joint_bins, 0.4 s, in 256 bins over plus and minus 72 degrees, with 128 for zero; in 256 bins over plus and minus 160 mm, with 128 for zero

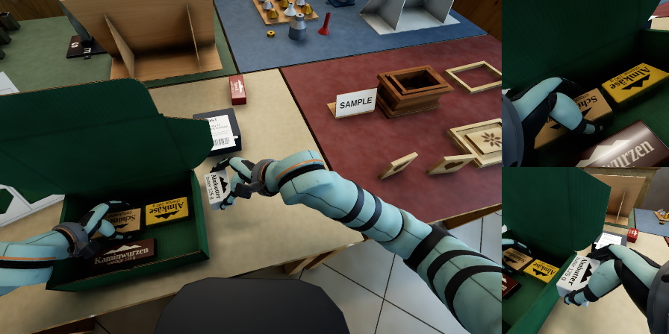R joints 38 24 -47 127 56 -87 99, 357 72 121, -24 60 -76, 95 30 -7, 71, tips 13 0 104, 19 85 105, 3 82 105. L joints -19 83 -21 138 14 -40 117, 312 297 24, 11 -43 -90, -97 -25 0, 49, tips 12 -7 104, 18 -68 105, 4 -69 105. Torso joints 229. Base. Head 1 50. Camera 140 2 558, 53 1 -85, 2 -100 0

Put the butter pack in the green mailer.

136 102 109 115 104 120 149 178 128 128 128 128 128 128 128 128 128 128 128 128 128 128 128 128 107 129 127 128 128 128 128 128 128 128 127 128 128 128 128 128
